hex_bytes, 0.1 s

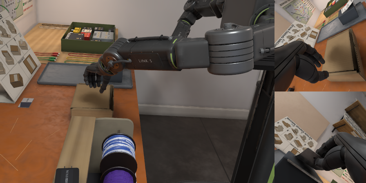R -14 447 1350, -85 53 -5, -53 -85 -3, 0, tips 12 34 104, 20 43 106, 5 44 104, -8 33 49, -18 33 44. L -86 402 882, -11 98 18, 54 21 -82, 17, tips 12 -24 105, 18 -54 105, 3 -54 105, -10 -55 102, -23 -57 92. Base. Camera 563, 4 42 91, 100 -9 0

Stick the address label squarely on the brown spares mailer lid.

8008AA7BC800800800FFF80080080080080080080080080080180C7F87FC80D7F8800800800800800800C97800800800800800800800800800800800800800800800800800800
